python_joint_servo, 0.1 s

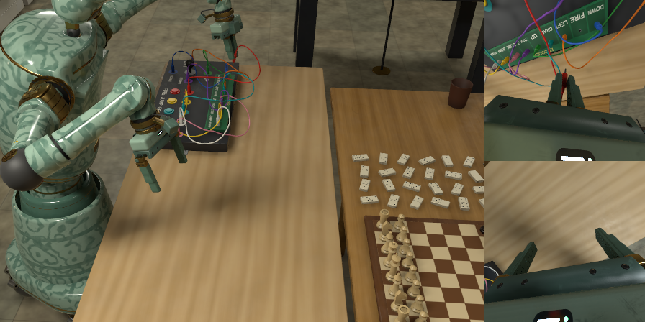R joints 137 82 -90 115 -136 127 -172, 489 -444 993, 32 -12 -94, -38 -92 -1, 110. L joints 129 56 -98 101 130 -99 42, 588 271 942, 23 -15 -96, 55 84 0, 10. Torso joints 156. Base. Camera 716 -1503 1840, -4 80 -60, 100 6 1
right.servo_j([2.388, 1.437, -1.574, 2.001, -2.379, 2.222, -3.006])
right.gripper.move(0.110)
left.servo_j([2.253, 0.971, -1.703, 1.757, 2.271, -1.720, 0.732])
left.gripper.move(0.010)
torso.move(0.156)
base.move(0.000, 0.000, 0.000)

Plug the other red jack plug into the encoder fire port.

right.servo_j([2.388, 1.436, -1.574, 2.001, -2.381, 2.223, -3.006])
left.servo_j([2.268, 1.114, -1.718, 1.950, 2.104, -1.617, 0.974])
left.gripper.move(0.000)
